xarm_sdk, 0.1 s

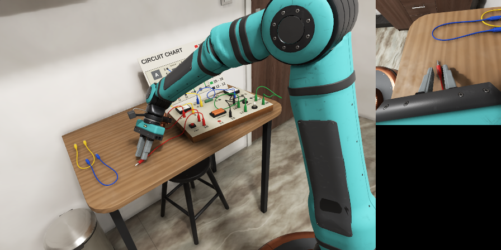R 505 476 790, -41 50 -77, 78 63 -1, 23. Base. Camera -186 347 1298, 85 -7 -52, -17 -97 -15
arm.set_servo_cartesian([504.6, 476.4, 790.0, -179.6, -39.9, 128.7])
arm.set_gripper_position(178)
base.move(0.0, 0.0, 0.0)

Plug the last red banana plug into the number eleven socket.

arm.set_servo_cartesian([504.8, 476.4, 776.4, -179.8, -39.9, 128.8])
base.move(-0.2, 0.1, 0.0)
